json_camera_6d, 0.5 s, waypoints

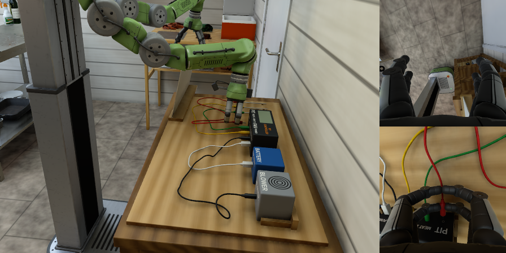R 148 -10 1157, -14 96 26, 12 -24 96, 0, tips 18 -7 132, 18 6 132, -18 10 129, -18 -11 129. L 1 -436 1722, -15 81 57, 91 34 -25, 126, tips 18 74 147, 18 -74 147, -18 -74 147, -18 74 147. Base. Camera 535, 3 -90 -44
{"right": {"position": [0.148, -0.010, 1.157], "rotation": [-0.982, -0.168, 0.082, 0.122, -0.242, 0.963], "gripper": 0.000, "thumb": [0.018, -0.007, 0.132], "index": [0.018, 0.006, 0.132], "middle": [-0.018, 0.010, 0.129], "ring": [-0.018, -0.011, 0.129]}, "left": {"position": [0.001, -0.436, 1.722], "rotation": [0.397, -0.476, 0.785, 0.906, 0.341, -0.251], "gripper": 0.126, "thumb": [0.018, 0.074, 0.147], "index": [0.018, -0.074, 0.147], "middle": [-0.018, -0.074, 0.147], "ring": [-0.018, 0.074, 0.147]}, "base": [0.000, 0.000, 0.000]}

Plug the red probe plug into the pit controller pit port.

{"right": {"position": [0.163, -0.009, 1.156], "rotation": [-0.983, -0.165, 0.084, 0.123, -0.243, 0.962], "gripper": 0.000, "thumb": [0.018, 0.008, 0.121], "index": [0.018, -0.017, 0.114], "middle": [-0.018, -0.010, 0.117], "ring": [-0.018, 0.009, 0.117]}, "left": {"position": [0.001, -0.436, 1.721], "rotation": [0.397, -0.477, 0.784, 0.906, 0.341, -0.251], "gripper": 0.126, "thumb": [0.018, 0.074, 0.147], "index": [0.018, -0.074, 0.147], "middle": [-0.018, -0.074, 0.147], "ring": [-0.018, 0.074, 0.147]}, "base": [0.000, -0.001, 0.000]}
